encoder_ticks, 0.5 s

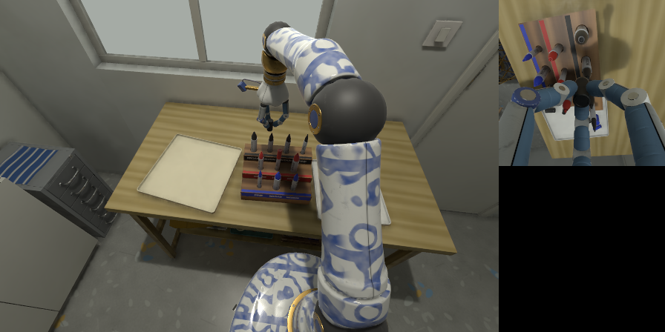R joints -16 35 3 68 -2 77 55, 578 169 262, 0 0 -100, 81 -59 0, 14, tips 0 -15 146, 12 7 146, -14 8 146. Torso joints 534. Base. Camera 14 161 751, 61 8 -79, 13 -99 0
1864,2443,2081,2823,2031,2927,2672,14,0,-15,146,12,7,146,-14,8,146,534,0,0,2048

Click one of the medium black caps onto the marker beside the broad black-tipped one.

1870,2447,2081,2830,2032,2914,2665,1,0,-5,142,2,1,140,-3,1,140,534,0,0,2048
